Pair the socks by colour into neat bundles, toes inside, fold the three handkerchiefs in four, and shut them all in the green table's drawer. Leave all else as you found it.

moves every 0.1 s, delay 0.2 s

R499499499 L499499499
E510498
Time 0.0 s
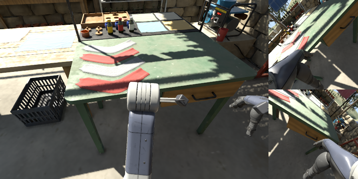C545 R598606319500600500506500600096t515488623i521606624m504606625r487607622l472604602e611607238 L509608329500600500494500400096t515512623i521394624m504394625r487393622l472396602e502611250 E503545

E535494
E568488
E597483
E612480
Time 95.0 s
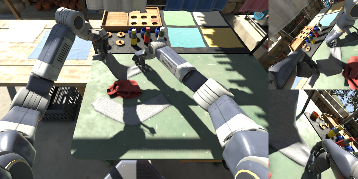C555 R507647397500600501450499586036t515520624i521571625m504571625r488569622l472576610e564594309 L462609383500600499460500409000t515462625i521448626m504449625r488453622l472451609e416595302 E500555

Rt500505500i500495500m500495500r500494500l500496500
Rt500505500i500495500m500495500r500494500l500496500
Rt500505500i500495500m500495500r500494499l500495500
Rt500506500i500495500m500495500r500494499l500495500
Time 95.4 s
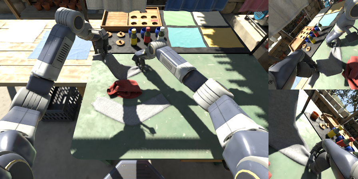C555 R507647397500600500450499586026t515524625i521565625m504565625r488561622l472571610e564594309 L462609383500600499460500409000t515462625i521448626m504449625r488453622l472451609e416595302 E500555

Rt500506500i500495500m500495500r500494500l500494500
Rt500506500i500494500m500495500l500494500
Rt500506500i500494500m500495500r500495500l500494500
Rt500506500i500494500m500495500r500494500l500494500
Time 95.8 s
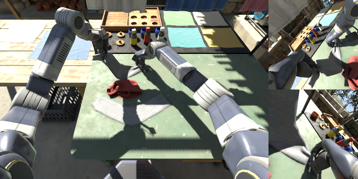C555 R507647397500600500450500586015t515529625i521559626m504559625r488554622l472564610e564594309 L462609383500600499460500409000t515462625i521448626m504449625r488453622l472451609e416595302 E500555

Rt500507500i500494500m500495500l500494500
Rt500507499i500493499m500495500r500496500l501494500
Rt500508499i500493498m500495500l501494500
Rt501504499m500494500l500494499
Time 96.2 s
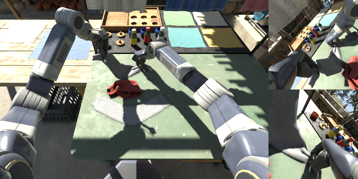C555 R507647397500600501450499587004t514534625i521553626m504553626r488548622l472557610e564594309 L462609383500600499460500409000t515462625i521448626m504449625r488453622l472451609e416595302 E500555

Rt501511497i499494498m500498499l500495499
Rt503525491i498487495m500494496
Rt505536483i497480491m501492494
Rt505539481i497478490m501490495
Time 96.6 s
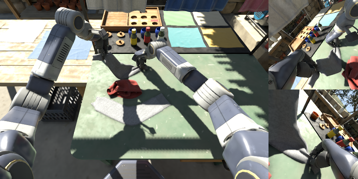C555 R507647397500600501450499586001t514534626i522551626m504550626r488547622l472551609e564594309 L462609383500600499460500409000t515462625i521448626m504449625r488453622l472451609e416595302 E500555

hold
hold
Rm500489494
hold
hold
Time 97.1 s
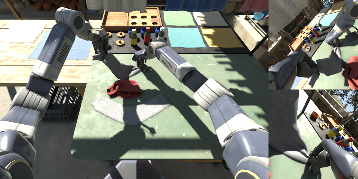C555 R507647397500600501450499587000t515537625i522550625m506551626r488547622l472549609e564594309 L462609383500600499460500409000t515462625i521448626m504449625r488453622l472451609e416595302 E500555

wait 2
R501497498
R502491498e503494503 L500499499
R503485498
R504481497
R506480497 L500499498
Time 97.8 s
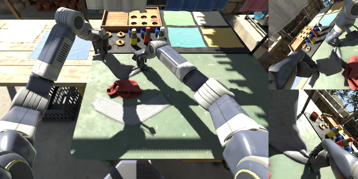C555 R508644397500600500450500587000t515537625i522550626m506551626r488547622l472549609e566592309 L462609383500600499460500409000t515462625i521448626m504449625r488453622l472451609e416595301 E500555

R508479497
R511478497
R514478496
R516479495
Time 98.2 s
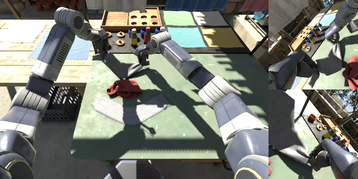C555 R510636396500600500450500587000t515537625i522550626m506551626r488547622l472549609e570590309 L461608383500600499460500408000t515462625i521448626m504449625r488453622l472451609e415595301 E500555

R518479495
R517478494 L500499498
R516478494e513491500 L500498498
R514479493
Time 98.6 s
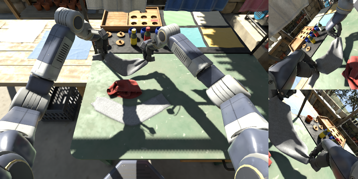C555 R517628395500600501450500587000t515537625i522550626m506551626r488547622l472549609e574589308 L461609383500600499460500409000t515462625i521448626m504449625r488453622l472451609e415595301 E500555

R513479492
R512480491 L501499498
R511482490
R510483490 L500499498
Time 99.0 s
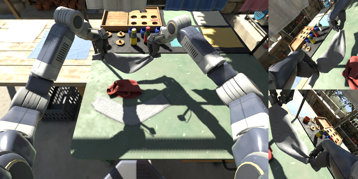C555 R524617392500600501450499587000t515537625i522550626m506551626r488547622l472549609e582585307 L461608383500600499460500408000t515462625i521448626m504449625r488453622l472451609e415595301 E500555

R509484491 L500498498
R507487492
R506489494
R503494496
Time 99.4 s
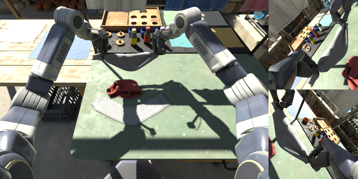C555 R528610388500600501450499587000t515537625i522550626m506551626r488547622l472549609e585584306 L461608382500600499460500408000t515462625i521448626m504449625r488453622l472451609e415595301 E500555

R501498498
hold
hold
hold
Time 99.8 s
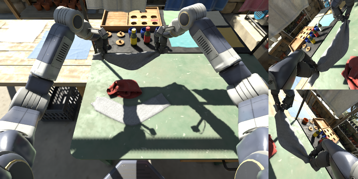C555 R529608387500600500450500587000t515537625i522550626m506551626r488547622l472549609e586584305 L461608382500600499460500409000t515462625i521448626m504449625r488453622l472451609e415595301 E500555

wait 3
R500498494 L500498494
R501497489 L501497489
R501497486e507500496 L501497486
R501497485 L501497485
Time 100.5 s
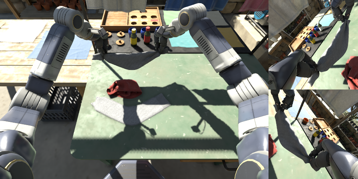C555 R529608386500600500450500587000t515537625i522550626m506551626r488547622l472549609e586584305 L462607381500600499460500409000t515462625i521448626m504449625r488453622l472451609e415595301 E500555

R501497485 L500497485
R501498484 L501497484
R501497482 L501497482
R501497480 L501497481e495504493
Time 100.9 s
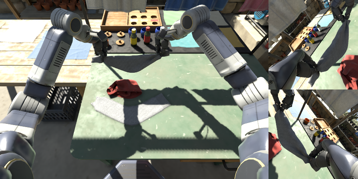C555 R530607379500600501450499587000t515537625i522550626m506551626r488547622l472549609e591586302 L462606375500600500460500408000t515462625i521448626m504449625r488453622l472451609e413598298 E500555

R501498479 L501498480e494504493
R500498479 L501498479
R500498478 L500498478
R500498478 L500498478
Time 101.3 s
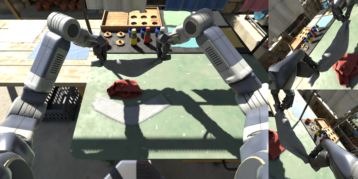C555 R530606372500600501450499587000t515537625i522550626m506551626r488547622l472549609e593588299 L462605368500600500460500408000t515462625i521448626m504449626r488453622l472451609e411600295 E500555

R501499477 L500499477
R500500476 L500500476
R500500475e507503491 L500500475
R500500474 L500500475
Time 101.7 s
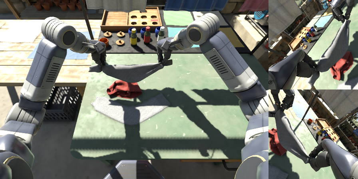C555 R530605361500600501450499587000t515537625i522550626m506551626r488547622l472549609e597592294 L463605357500600500460500408000t515462625i521448626m504449626r488453622l472451609e410605290 E500555

R500501473 L500500474
R500501473 L500501474
R500501474 L500502474
R500502473 L500502473e498507487
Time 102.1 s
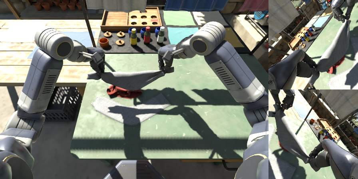C555 R530606350500600501450499587000t515537625i522550626m506551626r488547622l472549609e600595289 L463605346500600500460500408000t515462625i521448626m504449626r488453622l472451609e410609285 E500555

R500502473 L500502473e498507487
R500503473 L500502473e500509487
R500504473 L500504473e501510486
R500505473 L500505473e502511485
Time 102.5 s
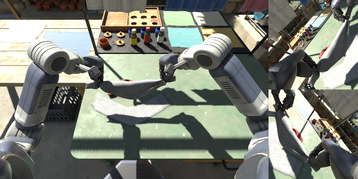C555 R530607339500600501450499587000t515537625i522550626m506551626r488547622l472549609e601599283 L463607334500600500460500408000t515462625i521448626m504449626r488453622l472451609e409613279 E500555

R500507472 L500507473e504513482
R500509472 L500509473e506514479
R500511475 L500511475e508515476
R500513478 L500513479e510516473
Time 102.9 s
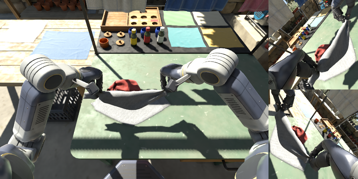C555 R530610327500600501450499587000t515537625i522550626m506551626r488547622l472549609e602604275 L463610323500600500460500408000t515462625i521448626m504449626r488453622l472451609e411619271 E500555

R500516482 L500517482
R500520486e499512476 L500521485
R500521490e499510477 L500522491
R500520496e497509479 L500520498
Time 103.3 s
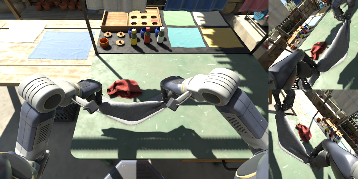C555 R530617318500600500450499587000t515537625i522550626m506551626r488547622l472549609e602610265 L463616314501600500460500408000t515462625i521448626m504449626r488453622l472451609e419627256 E500555

R500519506 L500518507
R500517514 L500517514
R500516518 L499516517
R499515518 L500515518
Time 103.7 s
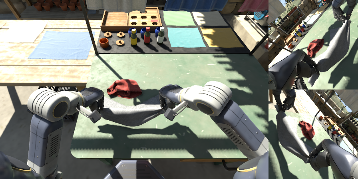C555 R530626319500600500450500587000t515537625i522550626m506551626r488547622l472549609e600613259 L463625315500600499460500409000t515462625i521448626m504449626r488453622l472451609e428631246 E500555

R500515516 L500515516
R500515513 L500514513
R500514511500500500500 L500514510
R500514510 L500514509
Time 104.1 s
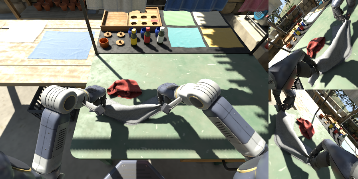C555 R530633326500600500450500587000t515537625i522550626m506551626r488547622l472549609e599614259 L463632323500600499459499409000t515462625i521448626m504449626r488453622l472451609e429631246 E500555

R500514508 L500514509
R500513507 L500513507e505501496
R500512505 L499513505e506501494
R499512504 L499512504
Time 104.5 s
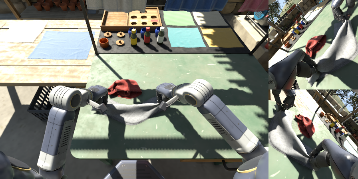C555 R530640331500600499450500587000t515537625i522550626m506551626r488547622l472549609e598615259 L463639327500600499460499409000t515462625i521448626m504449626r488453622l472451609e432632244 E500555

R500511503 L500511503
R500510502 L500510502
R500506501 L500505501
hold
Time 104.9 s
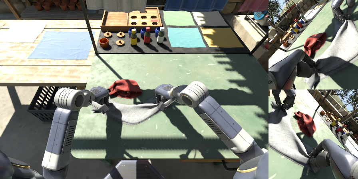C555 R530645333500600500450500587000t515537625i522550626m506551626r488547622l472549609e597616258 L463645329500600499460499409000t515462625i521448626m504449626r488453622l472451609e436632242 E500555

hold
hold
hold
L499501499
hold
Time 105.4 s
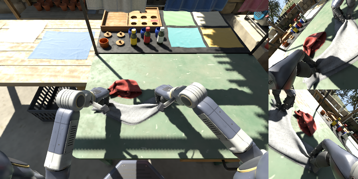C555 R530646333500600500450500587000t515537625i522550626m506551626r488547622l472549609e596617258 L463645330500600499460500409000t515462625i521448626m504449626r488453622l472451609e436632242 E500555

hold
R500500499 L499500499
hold
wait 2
R500501501 L500501501
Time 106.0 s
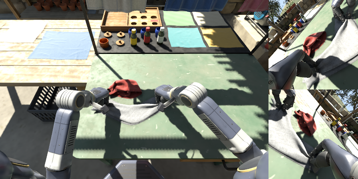C555 R530646333500600500450500587000t515537625i522550626m506551626r488547622l472549609e596617258 L463646330500600499460500408000t515462625i521448626m504449626r488453622l472451609e437633242 E500555

R500501502 L500502502
R500502503 L499502502
R500502503 L499502502
R500502502
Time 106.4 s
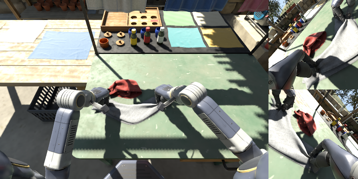C555 R530646334500600500450500587000t515537625i522550626m506551626r488547622l472549609e596617259 L463646331500600499460500409000t515462625i521448626m504449625r488453622l472451609e435632243 E500555

hold
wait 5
Rt504535483i497481491m498491495r500502500l500501501 Lt504464482i498520491m501508496r500498500l500499500
Rt502517492i499500499m498502498r499508500l497509502 Lt502481492i499506497m500497499r499489501l497490502
Rt500490499i499517501m498517500r498527502l498524502 Lt500508499i500486500m500483500r499478501l498477501
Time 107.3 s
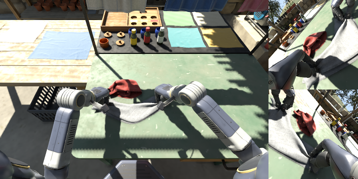C555 R530646335500600500450500587000t515537625i522550626m506551626r488547622l472549609e596616259 L463646331500600500460500409000t515462625i521448626m504449625r488453622l472451609e434632243 E500555

Rt500475500i500526499m500530501r500529501l500527500 Lt500522500i500479500m500476501r500475501l501477500
Rt500472501i499526499m500526500r500520500 Lt500525500i500476499m500481500r501484499l502482499
Ri499524498m500514499r502508498 L500501500t500523499i500478498m500483499r501491499l501491499
Rt500494500i499516498m500506499r501505499l501506499 Lt500515498i500483498m500487499r500495499l501494499
